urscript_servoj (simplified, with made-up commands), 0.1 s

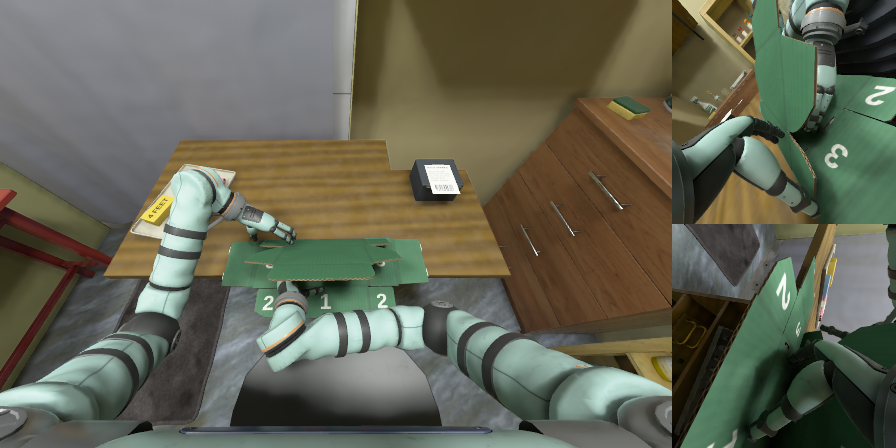R joints 39 2 -79 105 16 -125 59, 343 76 772, 55 -50 -67, 63 77 -5, 81, tips 13 -11 103, 14 92 103, 3 90 106. L joints 28 22 -3 103 117 -131 -15, 428 161 812, -2 -10 -99, 10 99 -11, 81, tips 13 11 103, 18 -87 104, 3 -90 105. Torso joints 209. Base. Head 0 48. Camera 155 1 1317, 53 0 -85, 0 -100 0
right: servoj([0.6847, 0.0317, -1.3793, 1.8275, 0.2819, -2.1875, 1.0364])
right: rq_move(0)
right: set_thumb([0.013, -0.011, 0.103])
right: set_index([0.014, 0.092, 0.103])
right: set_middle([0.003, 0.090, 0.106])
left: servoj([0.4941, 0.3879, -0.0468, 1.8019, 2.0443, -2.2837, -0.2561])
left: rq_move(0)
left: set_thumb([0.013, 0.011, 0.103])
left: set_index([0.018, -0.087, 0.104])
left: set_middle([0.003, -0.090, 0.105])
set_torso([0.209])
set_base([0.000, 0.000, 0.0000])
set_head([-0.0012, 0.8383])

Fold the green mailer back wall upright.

right: servoj([0.6811, 0.0303, -1.3744, 1.8172, 0.3031, -2.1913, 1.0210])
right: rq_move(21)
right: set_thumb([0.014, -0.011, 0.103])
right: set_index([0.025, 0.080, 0.107])
right: set_middle([0.004, 0.090, 0.106])
left: servoj([0.3967, 0.3502, -0.0362, 1.9733, 1.8808, -2.2715, -0.2825])
left: rq_move(29)
left: set_thumb([0.013, 0.011, 0.104])
left: set_index([0.019, -0.077, 0.107])
left: set_middle([0.004, -0.090, 0.105])
set_base([0.000, 0.000, 0.0001])
